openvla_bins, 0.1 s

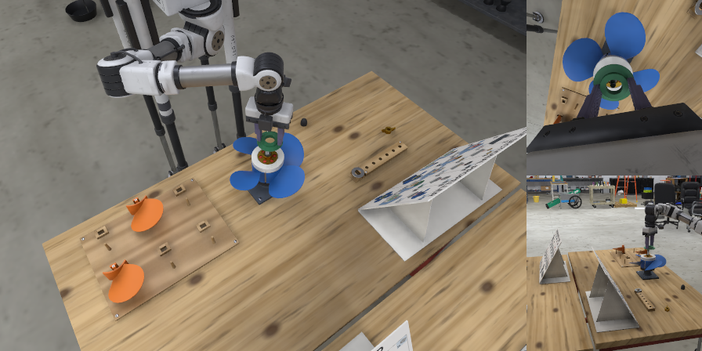R 18 -102 981, 3 57 82, 96 21 -18, 47. Base. Camera 952, -1 -57 -82

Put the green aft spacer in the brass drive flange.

128 129 128 128 128 128 86 128 128 128
